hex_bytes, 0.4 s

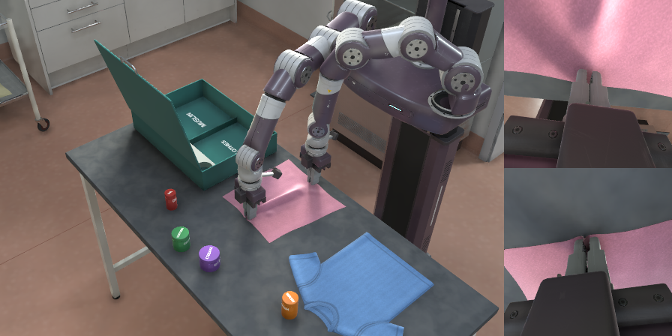R -8 1304 1261, 0 100 0, -59 0 81, 7. L 196 1301 1411, -1 100 0, -59 -1 81, 5. Base. Camera 1317, 0 66 75, 100 0 0

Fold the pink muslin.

80180B800806808803FBA8048008068037F8800FEB800800800
